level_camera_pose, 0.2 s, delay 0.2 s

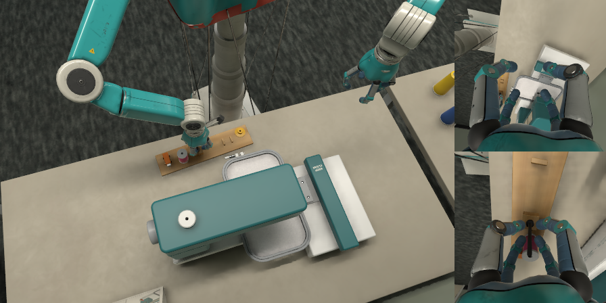R -76 1000 424, 0 100 0, -26 0 -96, 25, tips 0 -20 123, 21 0 123, 0 19 123, -19 0 123. L 362 698 462, 0 100 1, 99 0 -13, 57, tips 0 35 123, 35 0 123, 0 -35 123, -35 0 123. Base. Camera 1066, 2 93 37, 100 -2 0
R481750356500600500474500404025t500500500i500500500m500500500r500500500 L591674365500600501599500487057t500500500i500500500m500500500r500500500 B500500500

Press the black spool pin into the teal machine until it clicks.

R481751356500600500474500404012t500506501i494500501m500492500r509500500 Lt500499500i500500499
